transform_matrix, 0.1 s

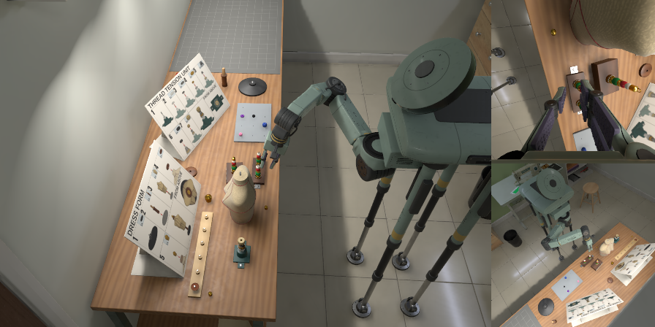R 627 -28 140, 25 -2 -97, 96 -16 25, 25. Base. Camera 614 1053 1360, 6 -66 -75, -100 -7 -2
matrix: 0.158 0.956 0.249 0.627 0.987 -0.159 -0.016 -0.028 0.024 0.248 -0.968 0.140; gripper: 0.025
base: 0.000 0.000 0.000

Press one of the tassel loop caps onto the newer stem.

matrix: -0.007 0.966 0.257 0.623 1.000 0.010 -0.010 -0.018 -0.012 0.257 -0.966 0.138
